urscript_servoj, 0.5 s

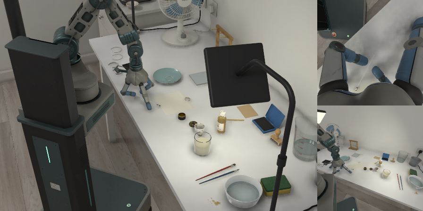R joints -50 108 32 130 0 19 -20, 320 -125 -6, 0 0 -100, 78 -63 0, 20, tips 0 -19 127, 125 0 137, 0 20 127, -125 0 137. Torso joints 550. Camera -1228 -946 1213, 73 34 -59, 40 -91 -2
servoj([-0.8642, 1.8921, 0.5523, 2.2646, 0.0001, 0.3230, -0.3472])
rq_move(223)
set_thumb([0.000, -0.019, 0.127])
set_index([0.125, 0.000, 0.137])
set_middle([0.000, 0.020, 0.127])
set_ring([-0.125, 0.000, 0.137])
set_torso([0.550])

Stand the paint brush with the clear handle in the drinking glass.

servoj([-0.8692, 1.8946, 0.5927, 2.2520, -0.0010, 0.2941, -0.5001])
set_thumb([0.000, -0.020, 0.127])
set_index([0.123, 0.000, 0.138])
set_ring([-0.123, 0.000, 0.140])
